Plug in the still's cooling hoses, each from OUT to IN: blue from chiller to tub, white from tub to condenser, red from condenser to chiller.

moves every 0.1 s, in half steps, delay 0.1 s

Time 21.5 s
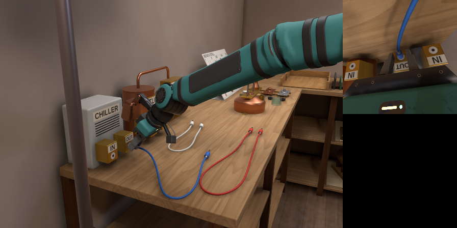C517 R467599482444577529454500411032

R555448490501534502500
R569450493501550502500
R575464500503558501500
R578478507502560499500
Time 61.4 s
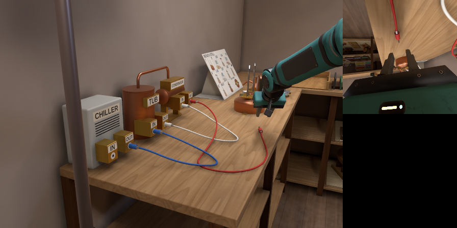C517 R592590540504576565400499508032

hold
R500512506498502500500
R501528512498504500500
R500556520498508498500
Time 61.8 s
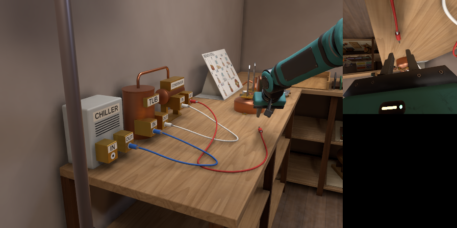C517 R592591540505576564400500509032

R500572524500508498500
R500574518500508500500
R499560510
R500540500
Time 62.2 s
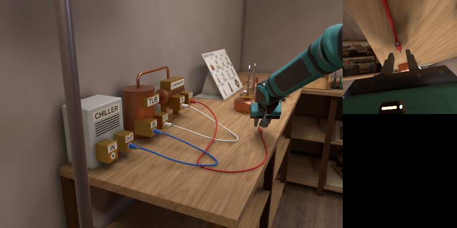C517 R591604544509577564401500513032

R500524498500500500500
R502510498
hold
hold
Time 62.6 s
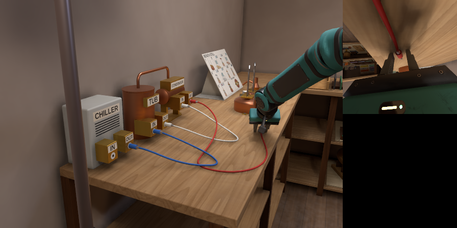C517 R591608544509577563401500514032

R502498498500500500468
hold
hold
hold
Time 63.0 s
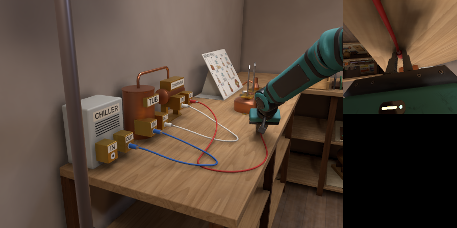C517 R591609544509577563401501514014

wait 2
R499480496500498500500
R493460493500494500500
R471436478500486500500
R447426458500478500500
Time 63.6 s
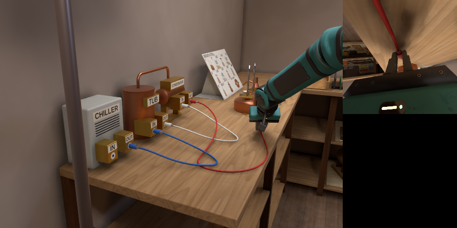C517 R590605544508577564401501511014

R422430442500474500500
R409440430498472502500
R400452426498470502500
R398458422498470502500
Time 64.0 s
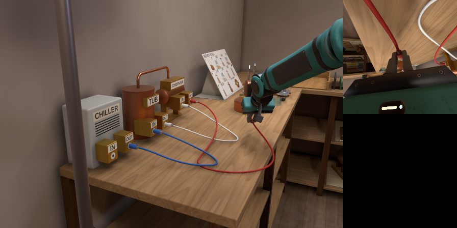C517 R577593534498577564400501496014

R397464421500470502500
R394468420500470502500
R393474418500470502500
R394478419498470502500
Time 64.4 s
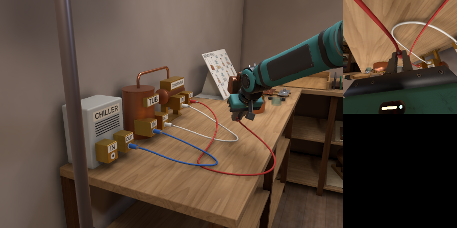C517 R558587520486577562402501478014

R393482417498470501500
R393484418498470501500
R392488416499468502500
R393492416499468502500
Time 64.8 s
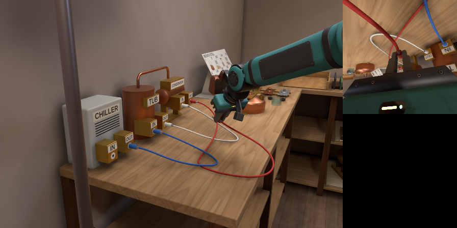C517 R539584506476578558408501461014

R393496416499470502500
R392500417497470501500
R393504417497470501500
R392506417499470502500
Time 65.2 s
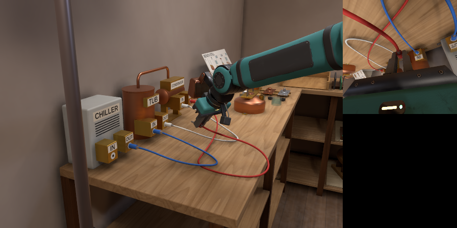C517 R520584491465578552417501444014

R393510415499470502500
R394514415499470502500
R395520416499468502500
R396524417499468501500
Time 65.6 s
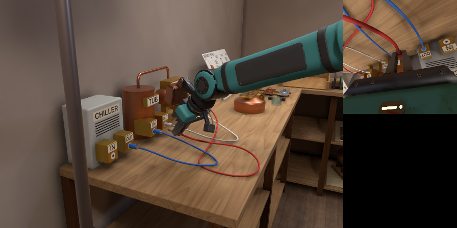C517 R501586477457578545428500430014

R396530417499470501500
R399536419499470501500
R403542424498470501500
R409546433498472501500
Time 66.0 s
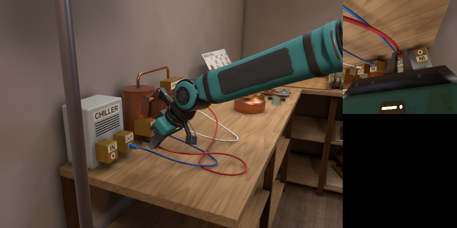C517 R482592463449578536443500418014

R427540455500478500500
R446528477500486500500
R470514492498492501500
hold
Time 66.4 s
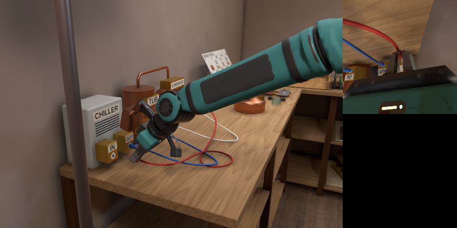C517 R470599455445578529453500412014

hold
hold
R489500506
R478500514503500501500
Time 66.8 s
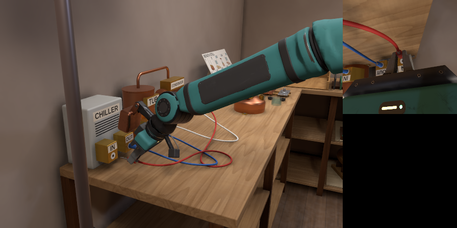C517 R469599455444578528454499411014

R471502517
R470500516504500503500
R475496513
R477496512501500502500
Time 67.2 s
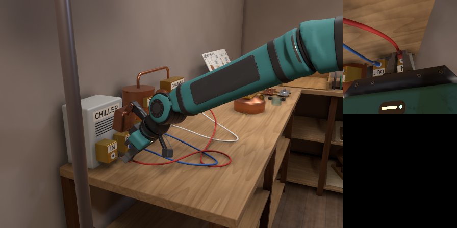C517 R464600458444577529454500411014

R477498512
R475498513501500502500
R473498514
R473498514502500504500
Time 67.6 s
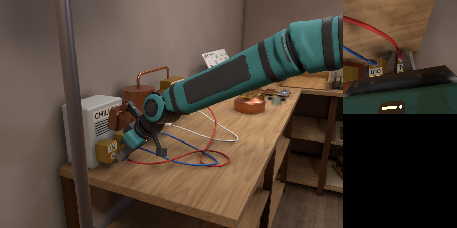C517 R460600460444577529454500411014

R472498515
R471500515
R470498515
R470498515
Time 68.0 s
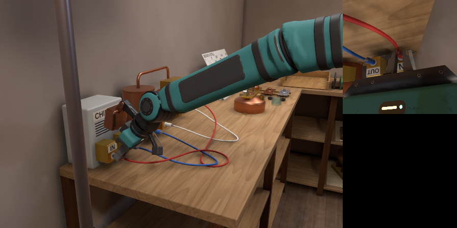C517 R457600462444578529454500411014

R473498514
hold
R493498504503500505500
R505498497502500504500
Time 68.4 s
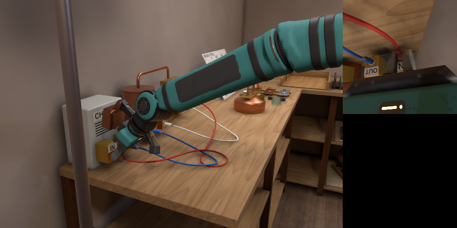C517 R455599463445578529454500411014

R507498496
R507498496
hold
hold
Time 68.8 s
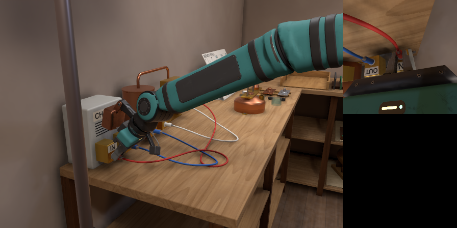C517 R455600463444577529454500411014

R504496498 B500500500
hold
hold
hold
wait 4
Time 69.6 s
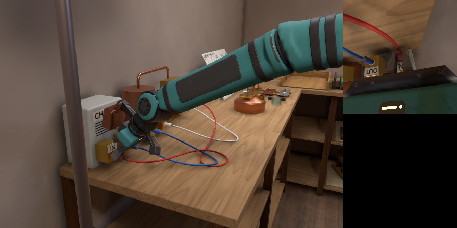C517 R455600463444577529454500411014

R504496498500500500518
hold
hold
R501498497
R503494496
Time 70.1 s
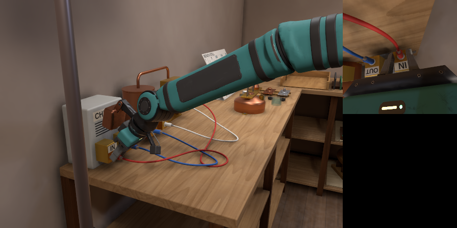C517 R456599463444577529454500411032

R514482493
R530464489
R552440491
R569420498501500502540
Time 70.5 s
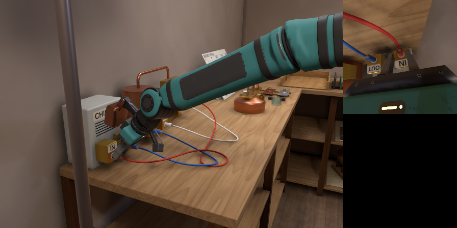C517 R459596461444577529454500411032

R585414513501502502540
R594416526500502500540
R596420534500500500540
R596422538502500499534
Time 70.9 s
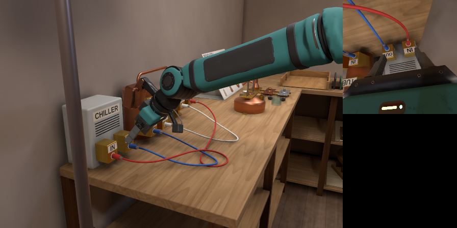C517 R473582464443577529454500411087

R598422537
R597422535
R594424535501500502500
R586430532
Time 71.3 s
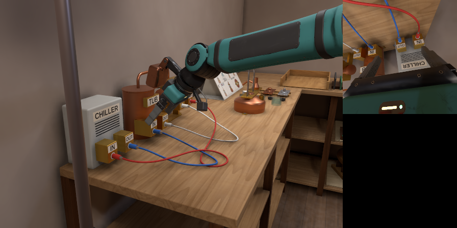C517 R490568471443577530454500411110

R569444525
R547460516
R525480510
R511490503
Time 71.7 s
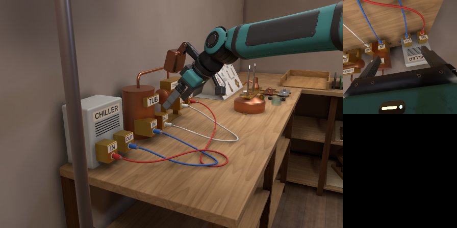C517 R502559475442576530454500411110

hold
hold
hold
hold
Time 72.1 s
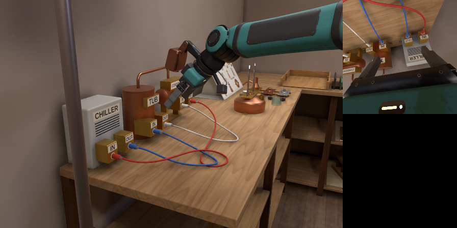C517 R502559476443576530454500411110

hold
hold
hold
hold
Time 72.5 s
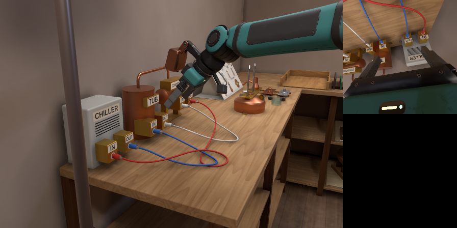C517 R502559476443576530454500411110

hold
hold
hold
hold
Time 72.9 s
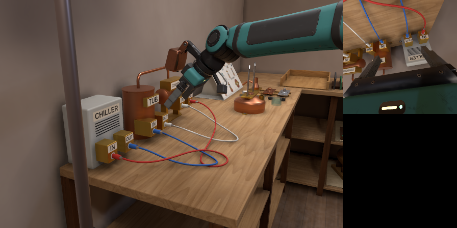C517 R502559476443576530454500411110

done
